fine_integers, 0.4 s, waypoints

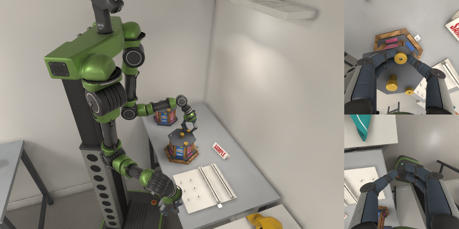R 341 -369 1056, -10 -4 -99, -90 -42 11, 16, tips 0 -17 145, 12 16 146, -12 16 147. L 412 259 1011, -1 0 -100, 92 -40 -1, 23, tips 0 20 145, 12 -20 146, -12 -20 146. Base. Camera 400 -908 2020, -7 80 -60, 100 10 1
34127,-36884,105649,25731,-16379,-996,1595,0,-1711,14517,1152,1605,14641,-1151,1582,14675,41208,25912,101073,-26265,-17183,143,2322,0,2028,14460,1152,-2000,14603,-1152,-2008,14598,0,0,0

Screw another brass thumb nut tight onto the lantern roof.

34130,-36850,105668,25731,-16380,-989,1614,0,-1719,14513,1152,1616,14637,-1152,1594,14670,41320,25882,101127,-23596,-20785,35,326,0,250,13695,1152,-645,14143,-1152,-551,14111,4,5,1
